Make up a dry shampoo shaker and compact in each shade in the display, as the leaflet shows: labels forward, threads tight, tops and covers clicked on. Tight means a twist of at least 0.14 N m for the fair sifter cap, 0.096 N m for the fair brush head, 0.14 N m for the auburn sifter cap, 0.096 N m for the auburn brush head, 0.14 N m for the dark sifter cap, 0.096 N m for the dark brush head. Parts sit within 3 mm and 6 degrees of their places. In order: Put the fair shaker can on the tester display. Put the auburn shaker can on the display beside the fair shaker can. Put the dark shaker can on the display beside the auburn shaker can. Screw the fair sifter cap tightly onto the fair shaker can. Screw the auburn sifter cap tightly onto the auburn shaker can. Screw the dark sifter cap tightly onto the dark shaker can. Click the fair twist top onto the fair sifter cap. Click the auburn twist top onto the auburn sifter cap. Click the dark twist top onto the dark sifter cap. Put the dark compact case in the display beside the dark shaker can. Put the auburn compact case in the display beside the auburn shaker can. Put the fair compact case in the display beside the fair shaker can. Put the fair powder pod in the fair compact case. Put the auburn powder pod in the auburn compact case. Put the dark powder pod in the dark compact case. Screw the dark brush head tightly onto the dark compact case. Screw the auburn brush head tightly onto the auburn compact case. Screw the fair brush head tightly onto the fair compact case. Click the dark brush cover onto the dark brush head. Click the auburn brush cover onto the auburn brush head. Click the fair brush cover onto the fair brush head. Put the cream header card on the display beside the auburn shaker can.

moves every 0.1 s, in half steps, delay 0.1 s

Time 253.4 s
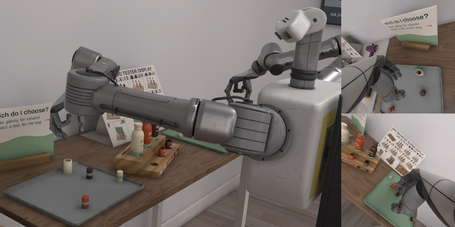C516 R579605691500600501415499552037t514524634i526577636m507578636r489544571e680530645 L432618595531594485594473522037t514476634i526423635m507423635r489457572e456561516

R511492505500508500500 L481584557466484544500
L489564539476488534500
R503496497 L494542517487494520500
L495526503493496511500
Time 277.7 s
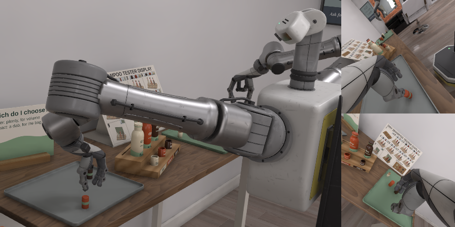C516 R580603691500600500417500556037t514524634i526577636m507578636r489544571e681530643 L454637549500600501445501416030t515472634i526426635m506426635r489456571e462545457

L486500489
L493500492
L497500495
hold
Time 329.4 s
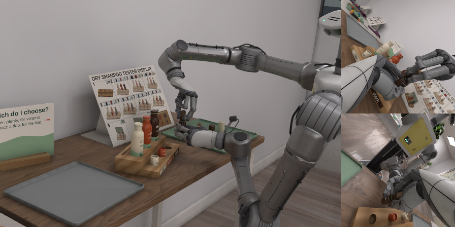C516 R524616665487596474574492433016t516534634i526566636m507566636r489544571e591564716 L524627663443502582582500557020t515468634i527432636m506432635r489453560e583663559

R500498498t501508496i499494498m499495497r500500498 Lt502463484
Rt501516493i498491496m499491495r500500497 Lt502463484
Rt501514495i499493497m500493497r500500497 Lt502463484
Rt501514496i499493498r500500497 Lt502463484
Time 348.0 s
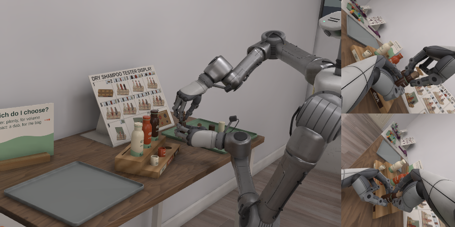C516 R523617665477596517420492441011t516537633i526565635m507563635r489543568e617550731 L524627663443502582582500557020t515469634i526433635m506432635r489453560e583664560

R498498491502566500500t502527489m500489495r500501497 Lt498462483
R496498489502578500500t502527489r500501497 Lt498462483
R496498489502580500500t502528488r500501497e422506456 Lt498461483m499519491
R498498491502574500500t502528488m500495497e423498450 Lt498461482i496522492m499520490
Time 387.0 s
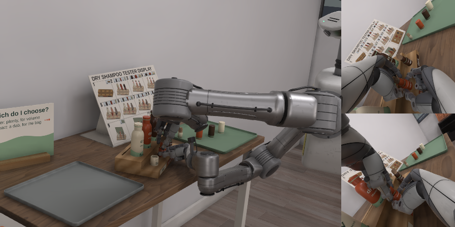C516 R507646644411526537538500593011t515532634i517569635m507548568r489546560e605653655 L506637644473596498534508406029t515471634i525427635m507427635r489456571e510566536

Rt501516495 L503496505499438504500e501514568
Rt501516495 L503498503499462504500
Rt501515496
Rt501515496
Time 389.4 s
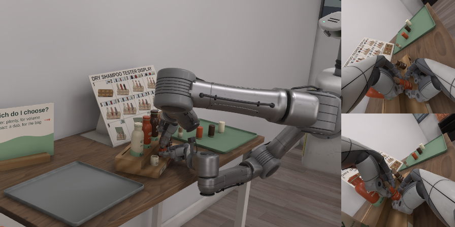C516 R507646644411526537538500592011t515532634i517569635m507548568r489546560e605653655 L506637644473596512484508402012t516463633i526434635m507436634r489454561e510560533

Rt501516495 L498496498500536498500t500483494
Rt501516495 L498496498500512498500t500483494
Rt501516495 Lt500483494
Rt502516495 Lt500483494
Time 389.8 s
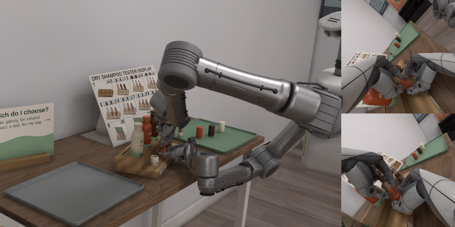C516 R507646644411526537538500593011t515531634i517569635m507548568r489546560e605653654 L506637644477596518463509408012t516463633i526433635m507436634r489454561e513544538

Rt502516495 Lt500488496i499508498m500505498
Rt502516495 Lt500496499i499503500m500502500
Rt502516495 L504498501500502502500t500501500i499500500m500499500
Rt502516495 Li500500499
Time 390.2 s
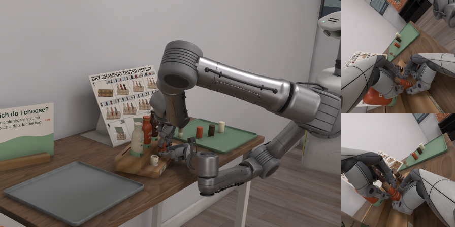C516 R507646644411526537538500592011t515531633i517569635m507548568r489546560e605653654 L506637644477596518463509408013t516463633i526432636m507435635r489454561e513544538

Rt502516495 L502498500500500500500t500501500i500500499m500499499
Rt502516496 Lt500501500i500499500
Rt502516496 L504498501t500503500i500498500m500497500
Rt502516496 Lt499505500i499495500m500494500r500501503
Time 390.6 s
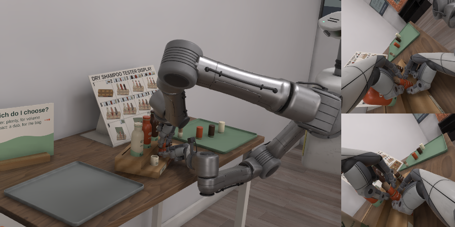C516 R507646644411526537538500593011t515531634i517569635m507548568r489546560e605653655 L505637644477596518462509408016t516464633i526430635m507433634r489454561e513544538

Rt502516495i502487496 L506500501500496500500t499506501i499495500m500493501r500501506
Rt502516495 L507500504500476500500i500497500m500496501r500501506
Rt502516495 L505500503498452500500t499503501i500501500r500501506e482604459
Rt502516495 L502498500500430502500i500501500r500501505
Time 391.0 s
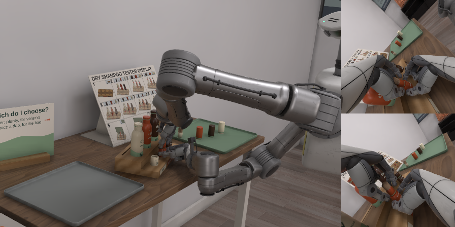C516 R507646644411526537538500593011t515531634i517569635m507548568r489546560e605653655 L506637644476596515473508404028t515471634i526426635m507427635r489455567e512549535

Rt502516495 L503496507502414502500t500501500e490596506
Rt502515496 L504496509502408502500
Rt502515496 L504496509502408502500
Rt502515496 L505500507502420502500e498532575
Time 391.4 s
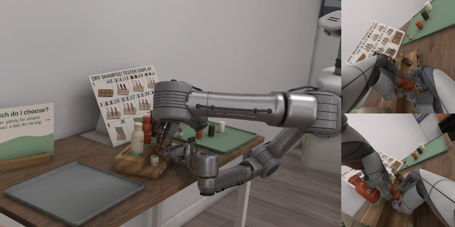C516 R507646644411526537538500593011t516532633i517569635m507548568r489546560e605653655 L506637644472596499532508406029t515472634i525427635m507427635r489456571e510568535

Rt502516495 L505498505500436502500
Rt502516495 L503498505499462504500
Rt502516495 L503496503
Rt502516495 L504498501498498502500
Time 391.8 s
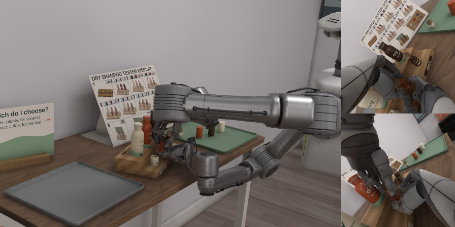C516 R507646644411526537538500593011t516532633i517569635m507548568r489546560e605653655 L506637645474596489565509425029t515472634i525427635m507427635r489456571e510572547

Rt502516496
Rt502515496
Lt500498500i500501500m500502500
Rt502516495 Lt501494500i500505500m500505500
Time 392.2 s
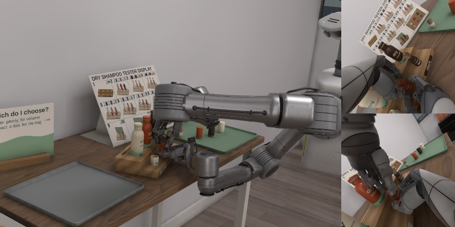C516 R507646644411526537538500593011t515532634i517569635m507548568r489546560e605653655 L506637645474596488565508425029t515472634i525427635m507427635r489456571e510572548

Rt502516495 L506500501t501491500i500508500m500508500
Rt502516495 Lt501495500i500510500m500507500
Rt502516495 Lt501496500i500505500m500505500
Rt502516495 L502498502t500499500i500501500m500501500
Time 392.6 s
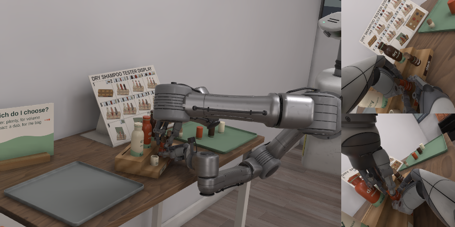C516 R507646644411526537538500593011t516532633i517569635m507548568r489546560e605653655 L506637645474596488565508425015t516466635i526434636m507434635r489456571e510572548

Rt502516495 Lt501490497i499503498m500503498r500500499
Rt502515495 Lt502482494i499507497m500506497r500500497
Rt502515496 Lt502484494
Lt501485495i499508497r500500497
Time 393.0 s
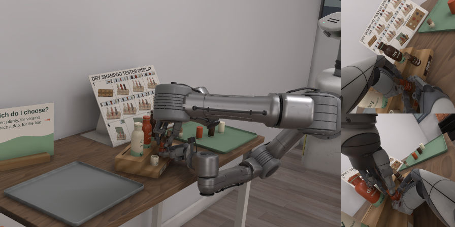C516 R507646644411526537538500593011t516532633i517569635m507548568r489546560e605653655 L506637645474596488565508425012t516463634i526434635m507435635r489456569e510572548

L504498501500504500500t501487496i498509498r500500497
L504498499500524500500t501487496r500500497
L503498497500548500500t501486496r500500497
L501498494500570500500t501485496i498509497m500506498r500499497e501482431
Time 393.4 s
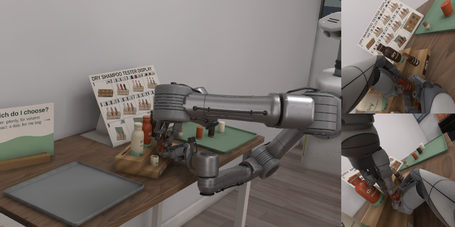C516 R507646644411526537538500593011t516532633i517569635m507548568r489546560e605653655 L506637645473596489560508421012t516463634i526434636m507436635r489456566e510572546

L499498494500584500500t501483494i498510496m500507497r500499497
L499500494500592500500t502481493i498511496m499508496r500499497e503450439
L499500494500592498500t502480493i498512496r500499498
L499498494501580496500t502480493
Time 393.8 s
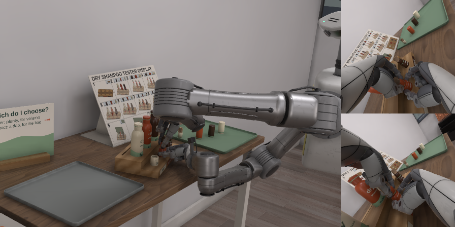C516 R507646644411526537538500593011t516532634i517569635m507548568r489546560e605653655 L506637644471595507500507400011t516463634i526434635m506436634r489455561e510566533

L498498498503564497500t502480493r500499499
L496496499502536498500t501481493
L498496500t501481493
Lt501484495i498511496m501506498
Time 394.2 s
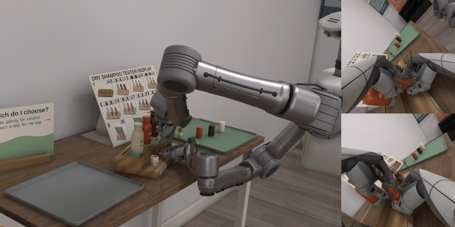C516 R507646644411526537538500593011t515531634i517569635m507548568r489546560e605653655 L506637644477596518463509408011t516462634i526434636m506437634r489454560e513547537

Lt500487496i498510497m501504499
Lt500491497i499508498m500503499
Lt500497499i499503499m499501499
L504498501500502502500t500500499i499500500m499500499
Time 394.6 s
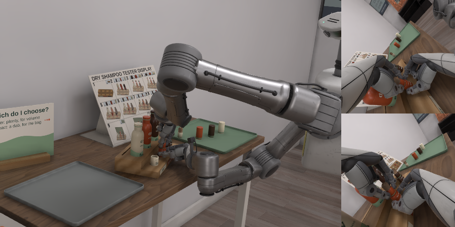C516 R507646644411526537538500592011t515531634i517569635m507548568r489546560e605653654 L506637644477596518463509407012t516463634i526433636m506436635r489454560e513546537

Lt500501500i500499500
L504498499500500500500m500499500
Lt500501500i500499500
Lt500502500i499497500m500497500
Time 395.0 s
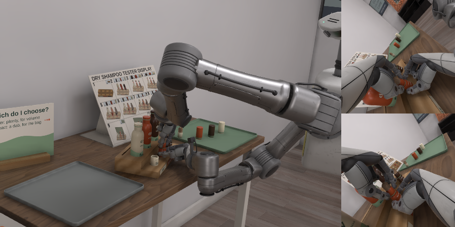C516 R507646644411526537538500593011t515531634i517569635m507548568r489546560e605653655 L506637644477596518463509408015t516464634i527431636m506435635r489454560e513545537

Lt499506500i499494499m500492500r500501503
L503500503500496500500t499506500i499494499m501491500r500502506
L505502503498476500500t499505500i500498499m501494500r500502508e487560475
L505500503498452500500m501499500r500502507
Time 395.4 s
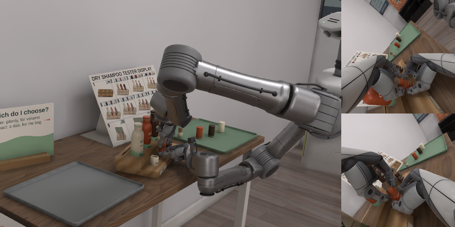C516 R507646644411526537538500593011t515531634i517569635m507548568r489546560e605653655 L506637644477596517465508407028t515470634i525425635m506427635r489455564e513546537

L505498503500430502500r500501505
L503496505502414502500
L504496509503408503500e493574541
L504496511502410502500r500500501
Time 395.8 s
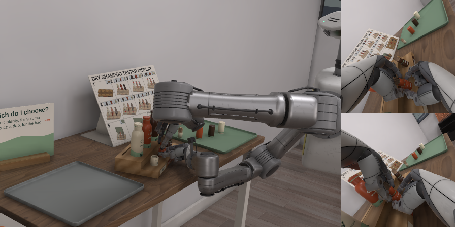C516 R507646644411526537538500593011t515532634i517569635m507548568r489546560e605653655 L506637644472596503517508402029t515472634i526426635m507427635r489457571e510567532

L504498509502420502500
L503498507499436504500
L503498503499462504500
hold
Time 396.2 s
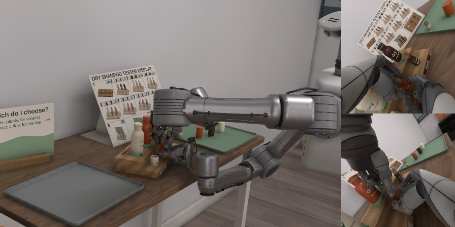C516 R507646644411526537538500593011t515531634i517569635m507548568r489546560e605653654 L506637645474596489563509423029t515472634i526426635m507427635r489457571e510575544

hold
hold
L506498501
Lt501496500i500504500m500504500
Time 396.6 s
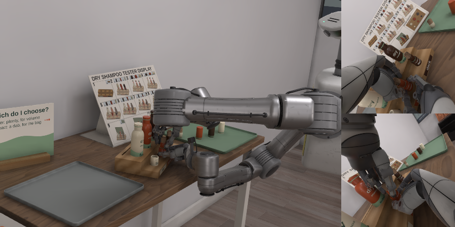C516 R507646644411526537538500593011t515531634i517569635m507548568r489546560e605653654 L506637644473596488565509425029t515472634i526426635m507427635r489457571e510575547

Lt501493500i500507500m500508500
Lt502490500i500510500m500510500
Lt500499500i500499500m500499500
Lt500493498i499502499m500502499r500500498
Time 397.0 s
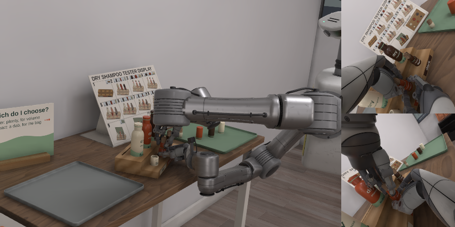C516 R507646644411526537538500593011t515531634i517569635m507548568r489546560e605653654 L506637644473596488565509425015t516465634i526433635m507435635r489457571e510575547

Lt501485495i499506498m499505497r500500497
Lt502481493i499510497m499509496r500500497
Lt501483494r500500497
L504498501500502500500t501483494i498510497m500507498r500500497
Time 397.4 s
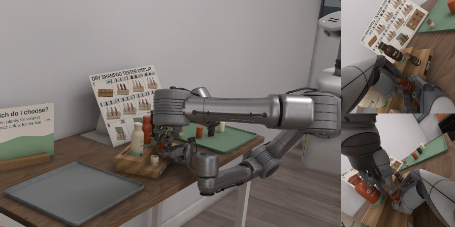C516 R507646644411526537538500593011t515532634i517569635m507548568r489546560e605653655 L506637644473596488565509425012t517462633i526433635m506435634r489457568e510575547

L502498500500522500500t501484494r500500497e498488481
L502498498500548500500t501483494i498510497r500500497
L501498494500572500500t501483494i498511497r500499497
L501498494500586500500t501483494r500499497
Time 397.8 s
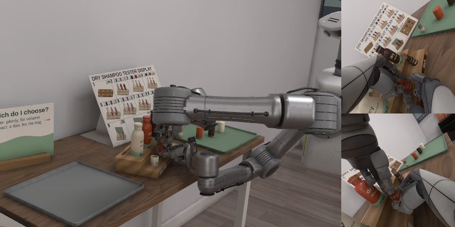C516 R507646644411526537538500593011t515532634i517569635m507548568r489546560e605653655 L506637644471596494546509412011t517462633i526433635m506436634r489457565e510573542

L501500494500592498500t501483494r500499497e504450444
L499500494500592498500t501483494r500499498
L499500496500580498500t501483494
L498500498500564498500t500483494r500498499
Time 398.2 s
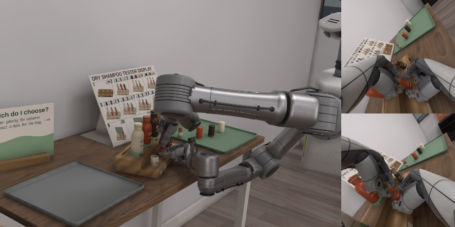C516 R507646644411526537538500593011t515532634i517569635m507548568r489546560e605654655 L506637644473596512484508402011t517462633i526433635m506436634r489455561e510563531

L498498498500536498500t500483494
L498498500t500483494
Rt503517495i501488497 Lt500483494
L502498498500500500500t500484494
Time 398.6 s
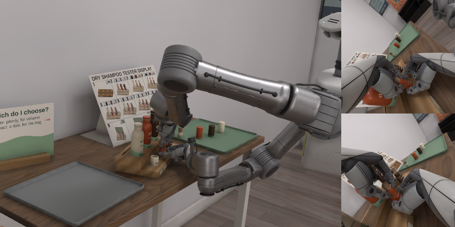C516 R507646644411526537538500593011t515531634i517569635m507548568r489546560e605654654 L506637644477596518463509408011t517462633i526433635m506436634r489453560e513547537

Lt500484494i498512496
Lt500488496i499509497m500505498
Lt500496499i499503499m500502499
Lt500501500i500499500m500499500
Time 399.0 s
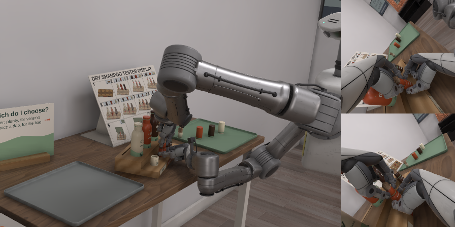C516 R507646644411526537538500593011t515532634i516569635m507548568r489546560e605654655 L506637644477596518463509408011t517462633i526432635m506436634r489453560e513546537

hold
Lt500501500m500499500
Lt500501500i499500500
Lt500503500i499498500m500497500
Lt499506501i499495500m500493500r500501503
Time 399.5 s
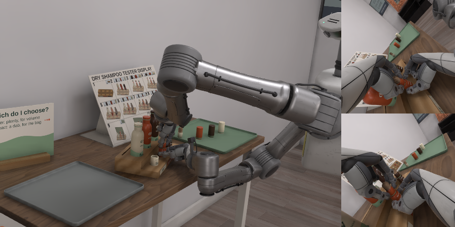C516 R507646644411526537538500593011t516532634i516569635m507548568r489546560e605654655 L506637644477596518463509408015t516463633i526430636m506434635r489453560e513546537

L506500501500496500500t499506501i500495499m501492500r500501506
L507500504500476500500t499505501i500497499r500501506
L507500504498454500500t499503500i500501500m501499500r500501506e484608462
L503500503500430502500r500502505e488610479
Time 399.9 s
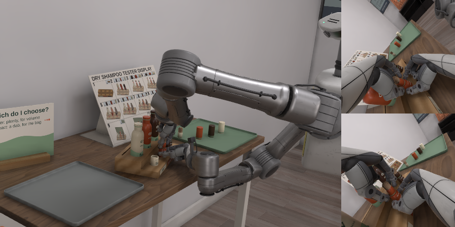C516 R507646644411526537538500593011t516532634i516570635m507548568r489546560e605654655 L506637644476596516469508405028t515469634i525425635m507426635r489455566e512552534

L503496507502414502500
Rt502515496i502486496 L504496509503406503500t500501500r500501502
L504496509502408502500r500500501
L504498509500420502500e500530574
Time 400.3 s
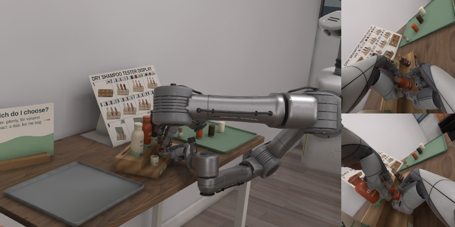C516 R507646644411526537538500593010t516532634i516570635m507548568r489546560e605653655 L506637644472596501525508403028t515471634i525427636m507427635r489457571e510572534

L503498507499436504500
L503498505499462504500
hold
L504498501
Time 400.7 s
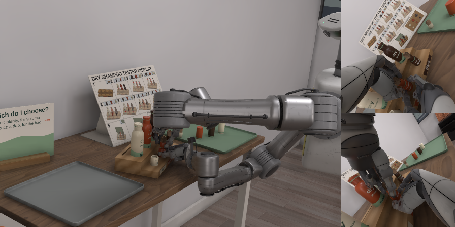C516 R507646644411526537538500593011t516532634i516570635m507548568r489546560e605653654 L506637644474596489565509424029t515472634i525427636m507427635r489456571e510577546

hold
Lt500499500i500502500m500501500
L503498503t501496501i500506500m500504501
L503498505t501492501i500509500m500508501
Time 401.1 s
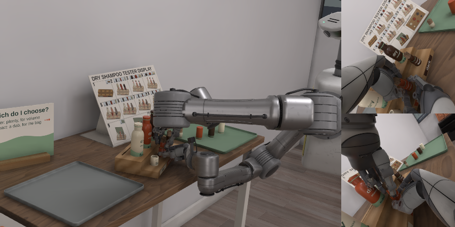C516 R507646644411526537538500593011t516532634i516570635m507548568r489546560e605653655 L506637644473596488565509425027t515471634i525428636m507427635r489456571e510576547

L503498505t502490500i500506500m500510500
Lt501495500i500506500m500506500
Li500502499m500501499
Lt501490497i499506498m499503498r500500499
